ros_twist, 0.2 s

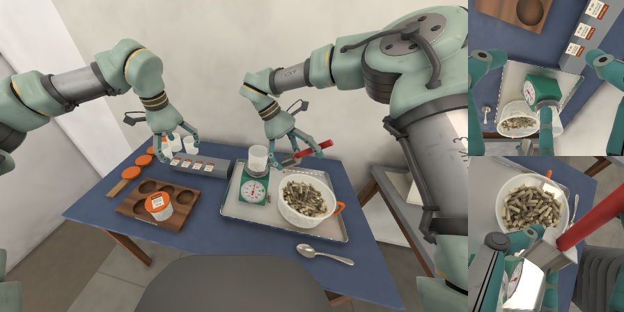R 496 -199 1054, -24 -60 -76, -93 36 1, 88, tips 0 -11 147, 67 40 145, -53 42 145. L 514 181 1068, 16 -7 -98, 80 60 9, 96, tips 0 56 146, 48 -28 146, -49 -28 146. Base. Head 0 40. Camera 111 1 1370, 76 0 -65, 0 -100 0

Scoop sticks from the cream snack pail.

right_twist: {linear: {x: -0.132, y: -0.078, z: -0.078}, angular: {x: -0.04, y: 0.03, z: -1.09}}
right_gripper: {position: 0.074}
right_thumb: {thumb_x: 0.000, thumb_y: 0.000, thumb_z: 0.000}
right_index: {index_x: 0.000, index_y: 0.000, index_z: 0.000}
right_middle: {middle_x: 0.000, middle_y: 0.000, middle_z: 0.000}
left_twist: {linear: {x: 0.000, y: 0.000, z: 0.000}, angular: {x: 0.00, y: 0.00, z: 0.00}}
left_gripper: {position: 0.097}
left_thumb: {thumb_x: 0.000, thumb_y: 0.000, thumb_z: 0.000}
left_index: {index_x: 0.000, index_y: 0.000, index_z: 0.000}
left_middle: {middle_x: 0.000, middle_y: 0.000, middle_z: 0.000}
cmd_vel: {linear: {x: 0.000, y: 0.000}, angular: {z: 0.00}}
head: {pan: 0.00, tilt: 0.00}
